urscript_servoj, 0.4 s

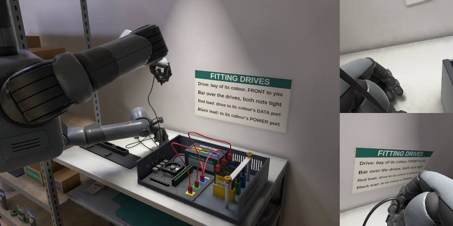R joints 105 13 -87 79 60 -82 126, 617 205 375, 24 25 -94, 88 -47 9, 1, tips 17 38 123, 24 56 125, 6 56 124, -14 43 56. L joints 14 13 -15 82 -10 -60 75, 646 247 35, 22 -26 -94, -72 -69 2, 26, tips 16 -25 124, 25 -68 125, 6 -68 124, -13 -40 67. Torso joints 713. Base. Camera 10 -790 636, 51 79 -34, 83 -55 -3
servoj([1.8399, 0.2273, -1.5109, 1.3737, 1.0427, -1.4313, 2.2038]) # right
rq_move(252) # right
set_thumb([0.017, 0.038, 0.123]) # right
set_index([0.024, 0.056, 0.125]) # right
set_middle([0.006, 0.056, 0.124]) # right
set_ring([-0.014, 0.043, 0.056]) # right
servoj([0.2444, 0.2252, -0.2685, 1.4240, -0.1709, -1.0401, 1.3012]) # left
rq_move(185) # left
set_thumb([0.016, -0.025, 0.124]) # left
set_index([0.025, -0.068, 0.125]) # left
set_middle([0.006, -0.068, 0.124]) # left
set_ring([-0.013, -0.040, 0.067]) # left
set_torso([0.713])
set_base([0.000, 0.000, 0.0000])

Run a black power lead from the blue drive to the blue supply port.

servoj([1.8915, 0.0572, -1.5141, 1.1628, 1.1235, -1.5703, 2.3212]) # right
rq_move(255) # right
set_thumb([0.025, 0.081, 0.096]) # right
set_index([0.022, 0.029, 0.109]) # right
set_middle([0.006, 0.033, 0.110]) # right
set_ring([-0.013, 0.043, 0.056]) # right
servoj([0.2442, 0.2269, -0.2676, 1.4260, -0.1660, -1.0401, 1.2957]) # left
rq_move(186) # left
set_thumb([0.017, -0.025, 0.124]) # left
set_index([0.025, -0.067, 0.124]) # left
